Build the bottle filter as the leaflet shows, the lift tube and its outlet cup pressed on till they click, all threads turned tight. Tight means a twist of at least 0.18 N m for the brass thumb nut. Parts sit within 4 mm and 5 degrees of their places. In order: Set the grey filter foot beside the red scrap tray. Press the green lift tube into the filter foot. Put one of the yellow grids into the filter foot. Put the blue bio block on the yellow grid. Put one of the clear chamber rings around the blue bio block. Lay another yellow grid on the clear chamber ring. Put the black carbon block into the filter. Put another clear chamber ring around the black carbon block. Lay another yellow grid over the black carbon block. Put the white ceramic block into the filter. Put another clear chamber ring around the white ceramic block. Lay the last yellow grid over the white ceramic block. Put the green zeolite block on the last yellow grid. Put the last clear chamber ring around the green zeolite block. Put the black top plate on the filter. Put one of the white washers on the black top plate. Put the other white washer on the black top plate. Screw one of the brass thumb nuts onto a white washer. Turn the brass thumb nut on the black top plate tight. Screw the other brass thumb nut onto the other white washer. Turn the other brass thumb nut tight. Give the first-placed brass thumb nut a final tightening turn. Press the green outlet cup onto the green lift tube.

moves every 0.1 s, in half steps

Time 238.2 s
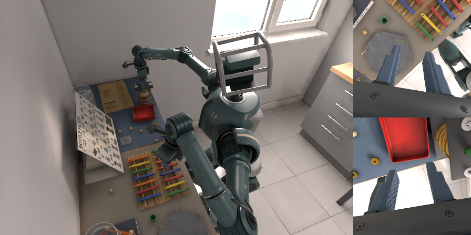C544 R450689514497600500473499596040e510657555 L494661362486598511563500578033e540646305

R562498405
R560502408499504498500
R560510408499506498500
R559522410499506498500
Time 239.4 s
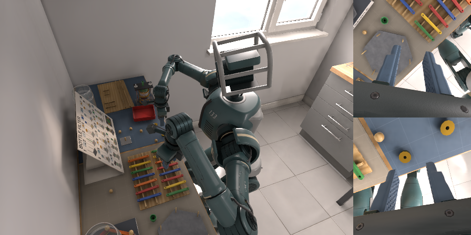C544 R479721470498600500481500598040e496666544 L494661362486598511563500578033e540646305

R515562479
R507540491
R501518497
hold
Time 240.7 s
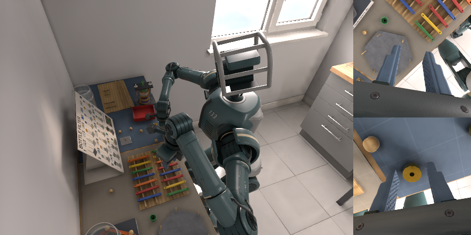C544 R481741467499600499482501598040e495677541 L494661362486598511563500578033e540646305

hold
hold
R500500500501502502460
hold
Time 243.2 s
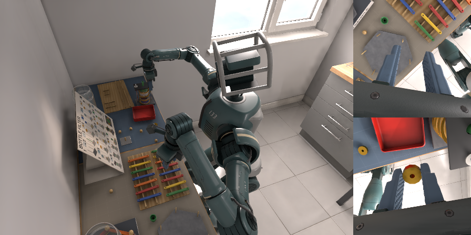C544 R458695525498600499471500596025e522660562 L494661362486598511563500578033e540647305

R472454571501496502500
R478476549
R486498529502498499500
R494506513
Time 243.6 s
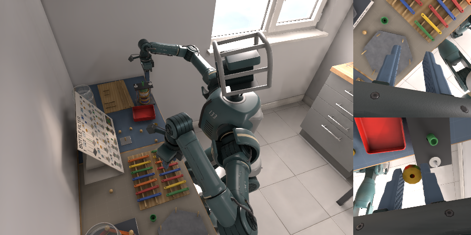C544 R454689536497600499469500595025e521659562 L494661362486598511563500578033e540647305

hold
hold
hold
R503508507
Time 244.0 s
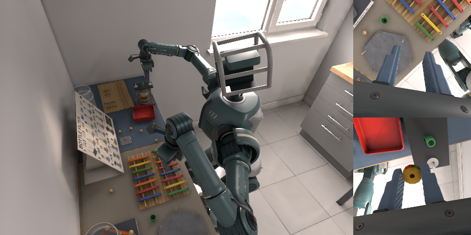C544 R454689536498600500469499595025e522659562 L494661362486598511563500578033e540647305

R505516517
R507528534
R509534544
R509530539
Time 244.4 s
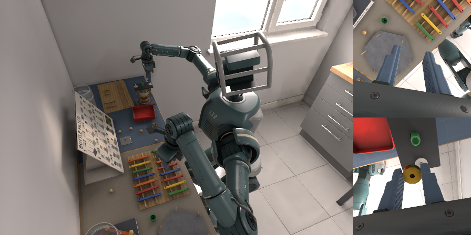C544 R455695544498600500469499595025e525661564 L494661362486598511563500578033e540647305

R508522527
R503516514
R501514504
R500516500
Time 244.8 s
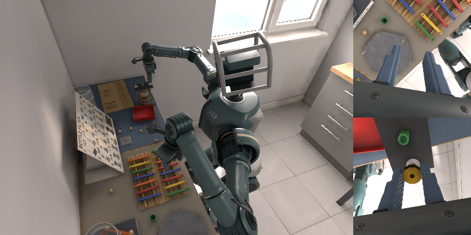C544 R456699546498600500469499595025e528662565 L494661362486598511563500578033e540647305

R500518500
R500520500
R500518500
hold
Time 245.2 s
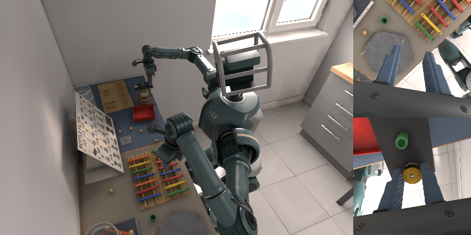C544 R456702546497600500469499595025e528663565 L494661362486598511563500578033e540647305

hold
hold
R499504498500544500500
R499504498500590500500
R499504498498614501500
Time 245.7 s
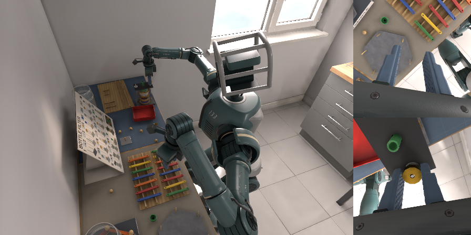C544 R456702546497600500499500600025e528663565 L494661362486598511563500578033e540647305

R499504498498616501500e502492499
R501504497498616501500
R501504497498616501500
R499504498498616501500
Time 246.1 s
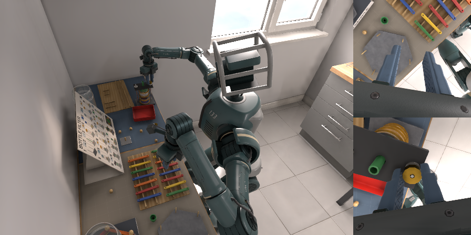C544 R456702547497600501573502569025e529662565 L494661362486598511563500578033e540647305

R499504498498616501500
R499504498498616501500
R499504496498616501500
R499504496498618501500
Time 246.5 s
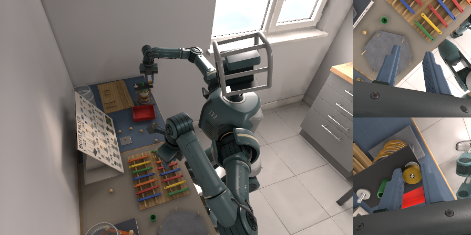C544 R456702547498600501600502493025e528663565 L494661362486598511563500578033e540647305

R499504496498616501500
R499504496498616501500
R499504496499608503500e504494500
R497504497499570503500
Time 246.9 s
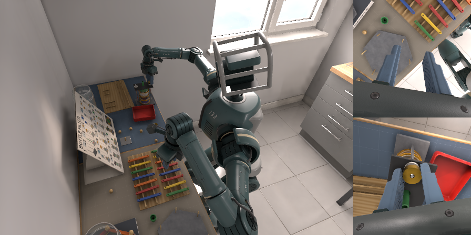C544 R456702547498600501564502423025e528663565 L494661362486598511563500578033e540647305

R497504499498528501500
hold
hold
R497504497500500500510
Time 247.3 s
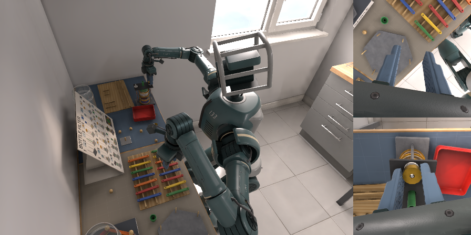C544 R456702547498600500554501416025e529662565 L494661362486598511563500578033e540647305

R497504497500500500506
hold
hold
R500498500498492501500
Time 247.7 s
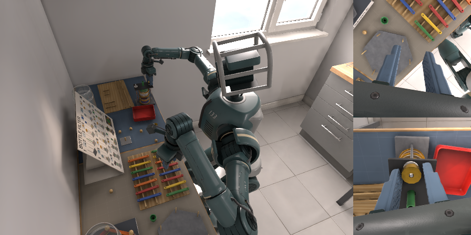C544 R456703546498600500554501416031e528662565 L494661362486598511563500578033e540647305

R500498500500454500500
R501498502500412500500
R500498500500390500500
R500498500500386500500
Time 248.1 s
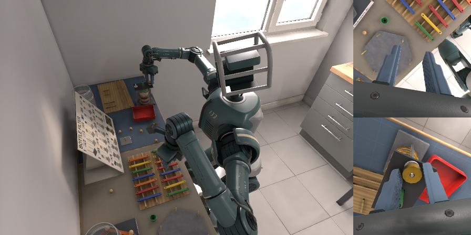C544 R456703546498600500589502454031e528663565 L494661362486598511563500578033e540646305

R500498500501384502500
R500498500500384500500
R500500500502386499500
R500500500502384499500e502492499
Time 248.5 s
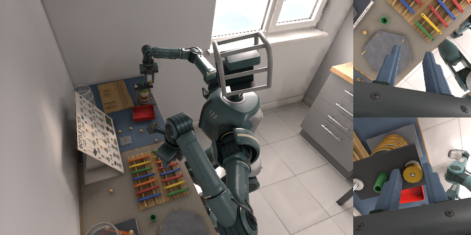C544 R456702546498600500594502534031e528663565 L494661362486598511563500578033e540647305

R500500500500384500500
R500498500500384500500
R500502500500386500500
R500502500500384500500
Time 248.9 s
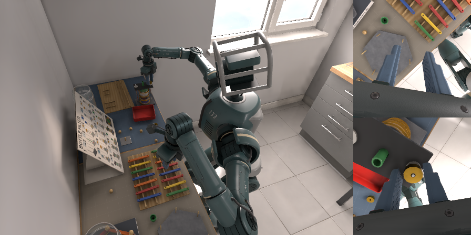C544 R456702546498600500538501592031e528662565 L494661362486598511563500578033e540646305

R500500500500384500500
R500498500500384500500
R500500500500384500500
R500500500500384500500
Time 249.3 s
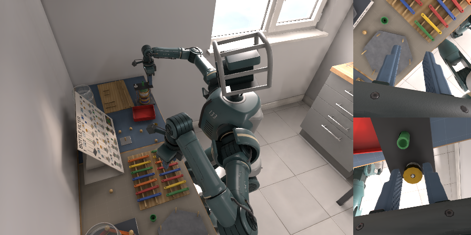C544 R456702546498600500458499591031e528663565 L494661362486598511563500578033e540646305

R500500500501384502500e504494500
R500500500501386502500
R500500500500386500500
R500500500502386499500
